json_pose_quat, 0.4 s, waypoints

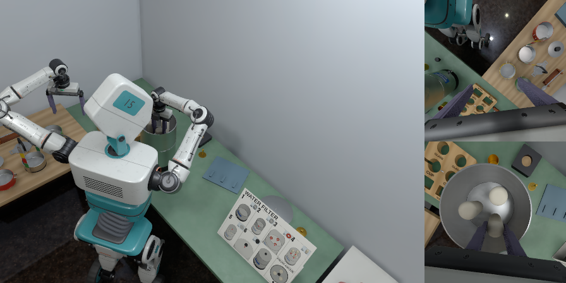R 455 -26 278, 0 -1 -100, -7 -100 1, 44. L 301 386 406, 0 0 -100, -32 95 0, 128. Base. Camera -756 -521 1586, 69 11 -72, 28 -95 11
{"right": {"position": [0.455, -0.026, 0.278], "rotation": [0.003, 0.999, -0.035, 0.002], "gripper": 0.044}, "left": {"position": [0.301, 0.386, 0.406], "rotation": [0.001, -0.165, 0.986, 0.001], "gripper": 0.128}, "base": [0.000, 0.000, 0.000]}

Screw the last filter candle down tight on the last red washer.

{"right": {"position": [0.457, -0.026, 0.277], "rotation": [-0.001, 0.902, -0.431, 0.002], "gripper": 0.036}}
